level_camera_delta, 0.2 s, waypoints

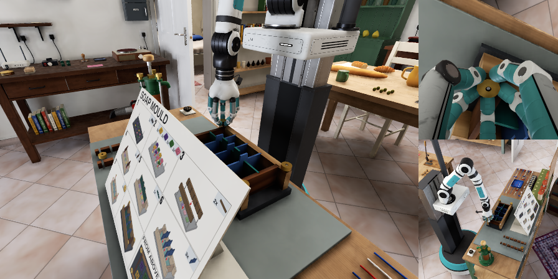R 48 332 683, 0 100 0, -1 0 -100, 20, tips 0 -18 146, 17 -7 146, 11 14 146, -11 14 146, -17 -5 147. Base. Camera 441, 0 52 86, 100 0 0

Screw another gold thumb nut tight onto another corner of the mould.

R500499500500553499485t500513493i483508489m488485489r510487490l520505488 B500500500
